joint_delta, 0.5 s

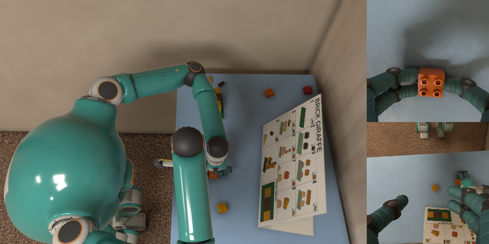R joints 128 52 -47 109 121 -116 7, 365 -75 354, 0 0 -100, 0 100 0, 55, tips 0 -37 145, 12 35 146, -12 35 146. L joints 93 51 -70 109 -101 88 80, 450 92 6, -3 0 -100, 100 2 -3, 28, tips 0 27 130, 12 -19 131, -12 -19 131. Torso joints 386. Base. Camera 378 -420 1253, -3 51 -86, 100 3 -2

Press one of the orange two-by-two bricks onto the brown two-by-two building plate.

R499510470507490526473501t500499500i500500500m500500500 L508509508506514509499483t500478489i500516492m500515492
